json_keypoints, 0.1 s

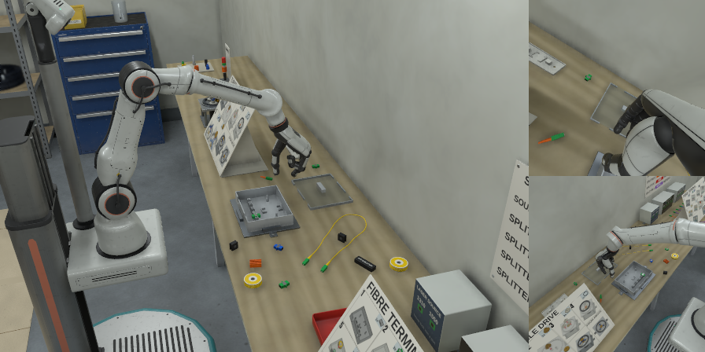R 639 123 90, -25 10 -96, 97 -4 -25, 25, tips 21 34 177, 22 99 178, 9 62 105, -14 57 94, -30 55 84. Base. Camera 189 -1406 952, 21 85 -48, 97 -25 -4
{"arm": {"points": [669.0, 110.2, 205.8, 617.3, 123.6, 96.0, 660.8, 121.8, 84.5], "thumb": [21.2, 34.0, 176.9], "index": [21.8, 98.9, 177.8], "middle": [8.8, 61.8, 105.3], "ring": [-14.2, 57.4, 93.7], "little": [-30.0, 55.5, 84.3]}, "base": [0.0, 0.0, 0.000]}

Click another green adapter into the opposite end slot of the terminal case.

{"arm": {"points": [698.4, 153.7, 206.0, 653.1, 165.4, 93.2, 697.4, 164.3, 84.3], "thumb": [21.3, 33.6, 176.3], "index": [21.2, 98.4, 177.7], "middle": [8.6, 62.5, 104.6], "ring": [-14.3, 57.6, 93.4], "little": [-29.8, 56.0, 83.9]}, "base": [0.1, 0.1, 0.000]}
